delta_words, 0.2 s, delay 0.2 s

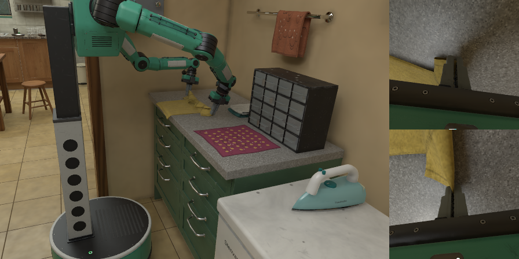R 130 547 1611, -31 94 11, 87 24 43, 2. L -20 545 1978, -13 95 -28, 90 23 38, 3. Base. Camera 1485, 2 38 93, 100 -5 0

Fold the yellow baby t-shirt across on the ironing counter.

R right 24 down 3 away 10 tipnear 1 tipright 1 close 2 L right 24 down 2 away 10 tipaway 1 tipright 1 open 2 B500500500
